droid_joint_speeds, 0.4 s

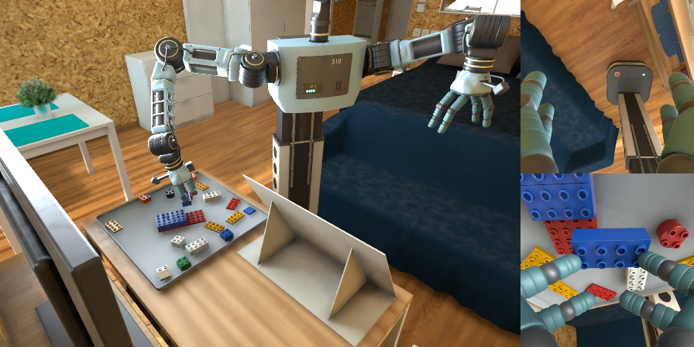R joints 57 115 -105 108 -69 50 -29, 186 -496 72, -3 28 -96, -100 -10 1, 47, tips 19 -29 113, 19 34 117, -19 19 109, -19 -19 109. L joints 118 42 -103 86 -70 98 -47, 508 214 393, 0 0 -100, 0 -100 0, 112, tips 19 66 131, 19 -66 131, -19 -66 131, -19 66 131. Torso joints 772. Base. Camera 1164 -471 733, -83 19 -52, 23 97 -2

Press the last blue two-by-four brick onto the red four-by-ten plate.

[0.02, -0.21, 0.04, -0.13, -0.02, 0.02, 0.09, 0.72, 0.000, 0.005, -0.005, 0.000, -0.007, -0.005, 0.000, -0.009, -0.005, 0.000, 0.009, -0.005, 0.00, 0.01, 0.00, 0.01, 0.00, 0.00, 0.01, 0.00, 0.000, 0.000, 0.000, 0.000, 0.000, 0.000, 0.000, 0.000, 0.000, 0.000, 0.000, 0.000, 0.002, 0.000, 0.000, 0.000]
